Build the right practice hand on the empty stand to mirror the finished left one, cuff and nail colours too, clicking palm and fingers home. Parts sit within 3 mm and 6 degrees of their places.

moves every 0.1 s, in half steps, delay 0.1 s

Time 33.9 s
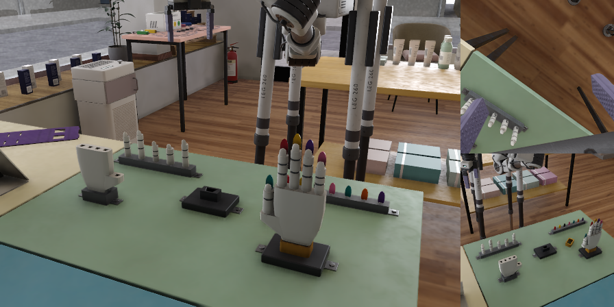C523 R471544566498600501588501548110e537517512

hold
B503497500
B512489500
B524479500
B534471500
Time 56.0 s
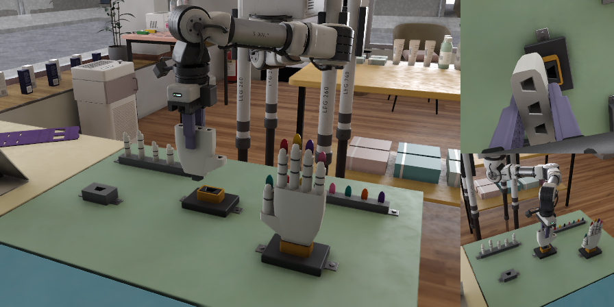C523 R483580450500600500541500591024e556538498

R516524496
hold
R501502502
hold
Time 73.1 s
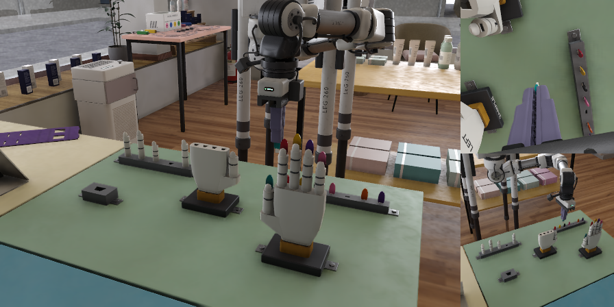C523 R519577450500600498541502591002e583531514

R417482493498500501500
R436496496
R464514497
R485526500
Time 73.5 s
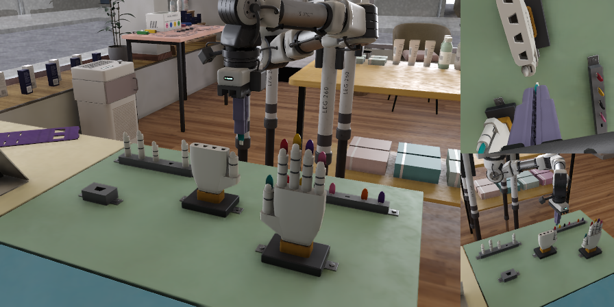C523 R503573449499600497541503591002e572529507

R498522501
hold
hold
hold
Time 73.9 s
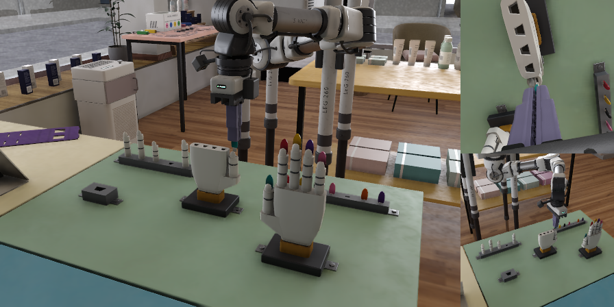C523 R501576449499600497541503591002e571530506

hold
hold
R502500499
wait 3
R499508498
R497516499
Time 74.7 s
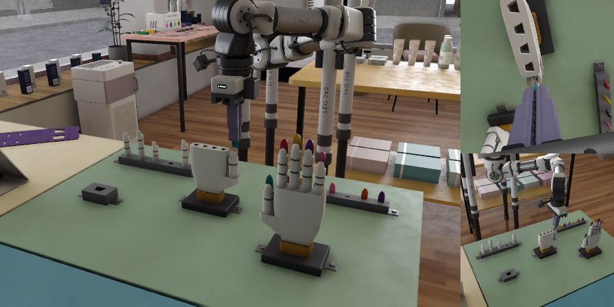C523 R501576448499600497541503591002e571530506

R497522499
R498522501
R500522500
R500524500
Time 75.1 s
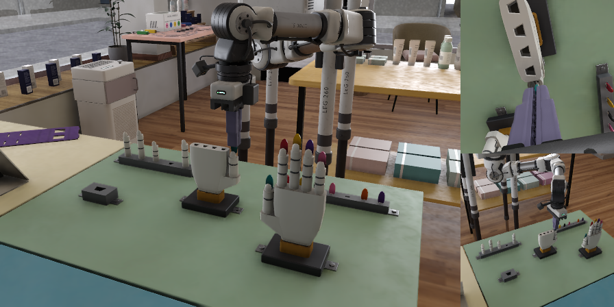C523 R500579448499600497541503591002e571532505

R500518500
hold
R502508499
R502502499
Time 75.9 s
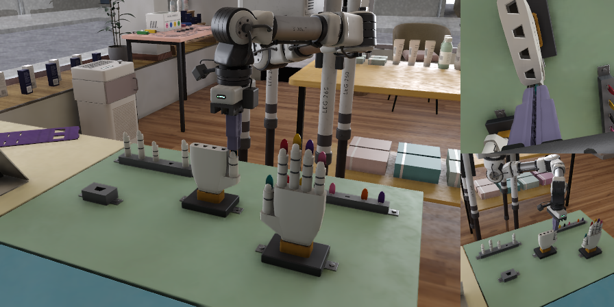C523 R500581448499600497541503591002e571532505

hold
hold
hold
hold
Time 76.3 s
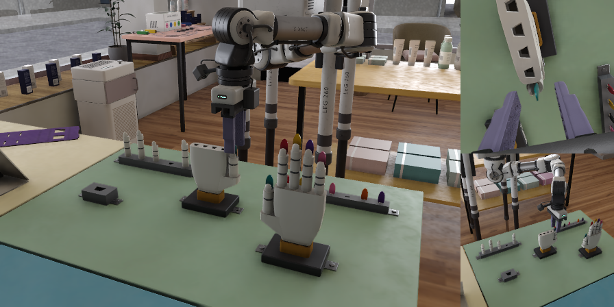C523 R501581448499600497541503591038e571532505

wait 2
R498490501
R497476503
R485470515
R465478531
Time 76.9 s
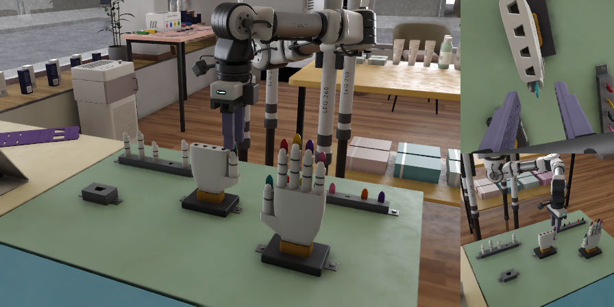C523 R500578449499600497541503591038e571531506

R441490552
R425502565
R416508575
R413512579
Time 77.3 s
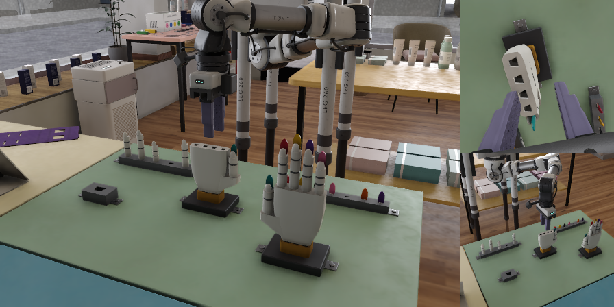C523 R488576459499600497541503591038e568529505

R413514579502500499500
R414516576
R414518576
R414518576
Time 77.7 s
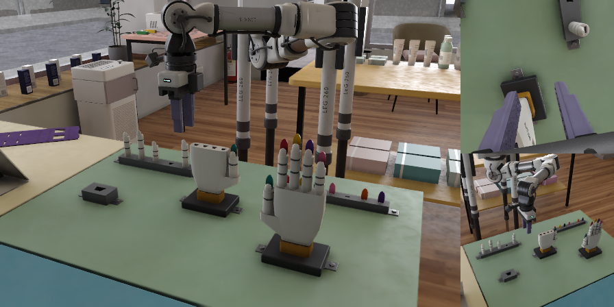C523 R471579475500600498541502591038e559527501

R415520578
R415522578503500501500
R414524576
R414524576
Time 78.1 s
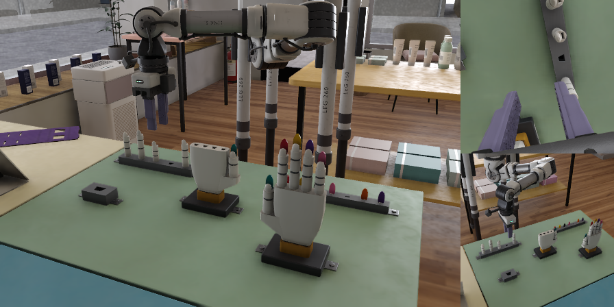C523 R454583491499600499541501591038e546527498

R416526575
R419528572
R431530563502500499500
R444530549
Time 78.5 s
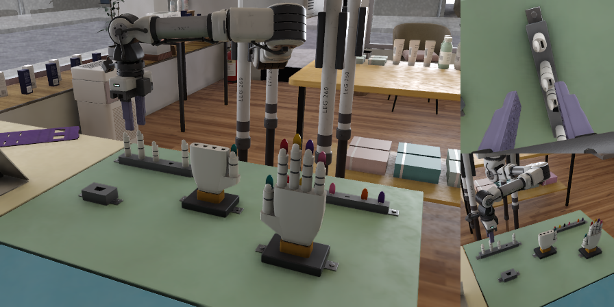C523 R438589506500600500541501591038e529528496

R464536532
R483544516
R497550503
R500546500
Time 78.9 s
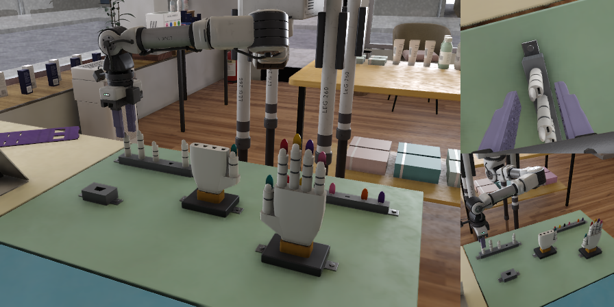C523 R431597511500600500540500591038e520531496

R502534499
R500516500
hold
hold
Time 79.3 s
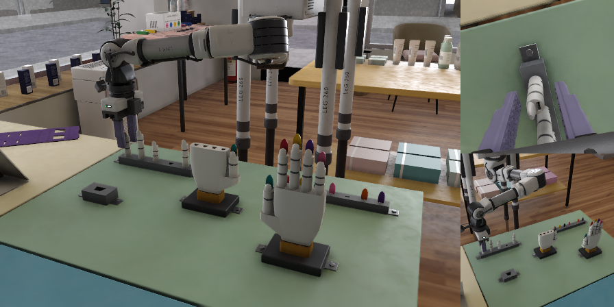C523 R431602511500600500541500591038e519534495

R500500500
R500500500500500500462
hold
R497500499
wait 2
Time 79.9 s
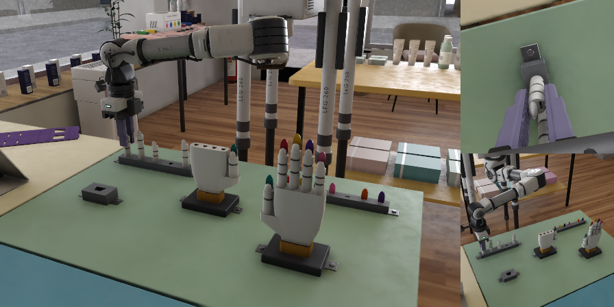C523 R431602511500600500541500591016e519534495

hold
R500498500
R500484500
R501468497
R506460478
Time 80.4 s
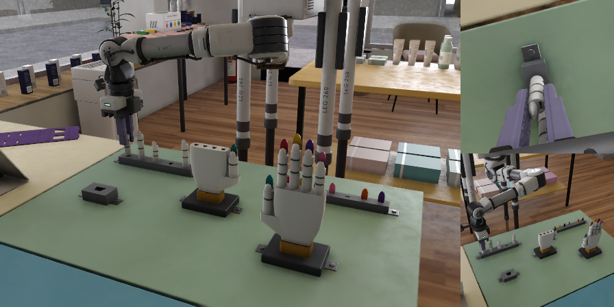C523 R431600511500600500541500591015e519534495

R512460456
R521462429
R529462412
R537462405
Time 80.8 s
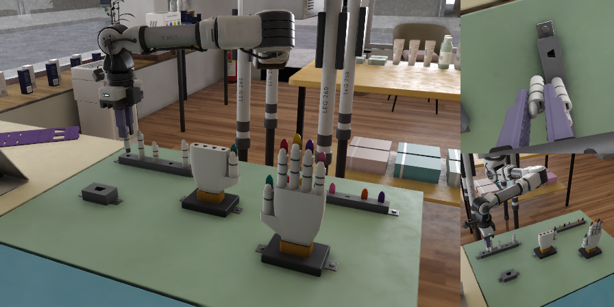C523 R434592501500600500541500591015e523531495

R542462403
R547462405
R553462409
R559462413
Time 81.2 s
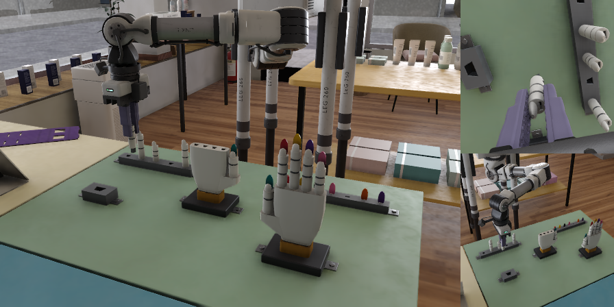C523 R442585482499600500541500591015e531529496

R565462415
R569460420
R574460427
R580460432
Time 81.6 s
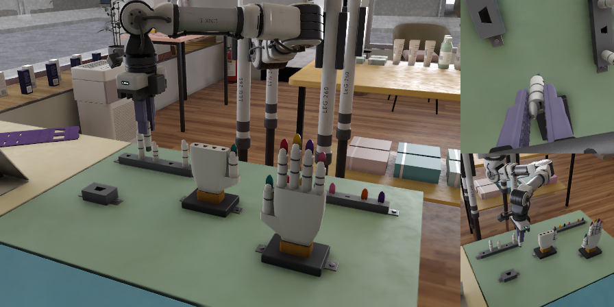C523 R456577465499600500541500591015e539528497

R585462439
R591464448
R595466457
R601468467
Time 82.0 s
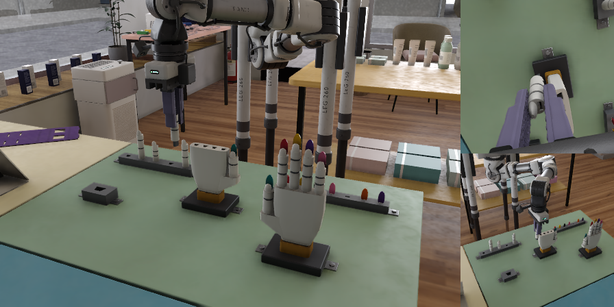C523 R473569453499600500541500591015e548525499

R599472479
R587482490
R569494500
R540512503
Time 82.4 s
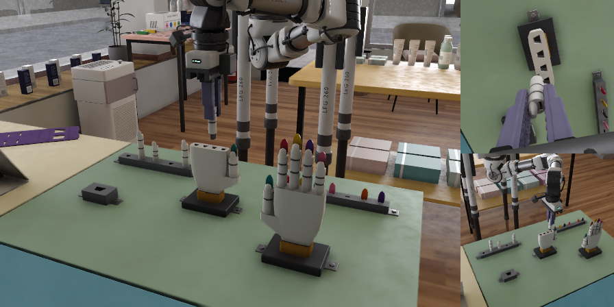C523 R492565450499600499541501591015e560524503

R518524501
R503522501
hold
hold
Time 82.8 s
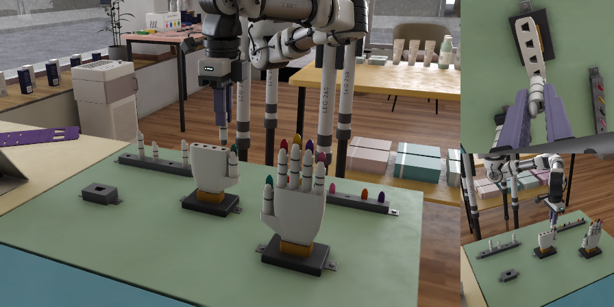C523 R495568450500600500541500591015e565525505

hold
R499508498
R500516500
R500520500
R500518500
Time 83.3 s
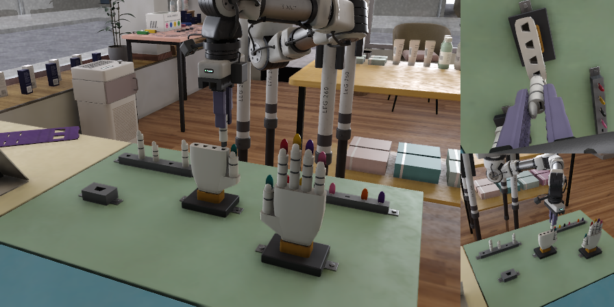C523 R495569450500600500541500591015e565526505

R500518500
R500518500
hold
R500504500
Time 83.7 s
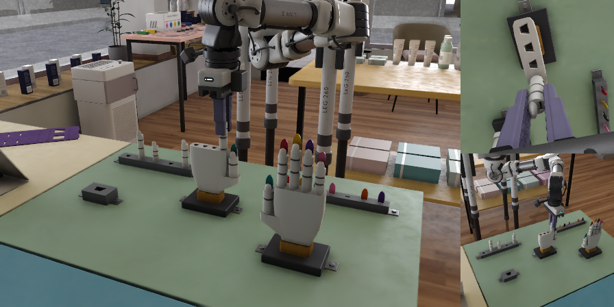C523 R495573450500600500541500591015e566528504

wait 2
R500510500
R500518500
R500526500
R502532499
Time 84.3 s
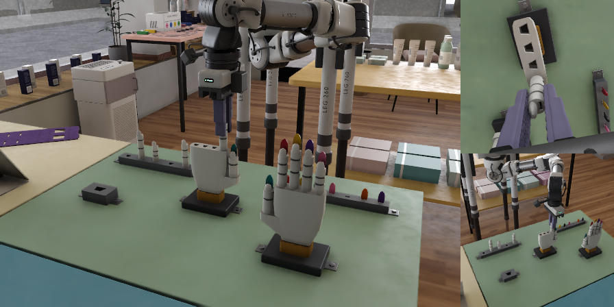C523 R495573450500600499541501591015e566528504

R502534499
R502538499
hold
R502536499
R502526499
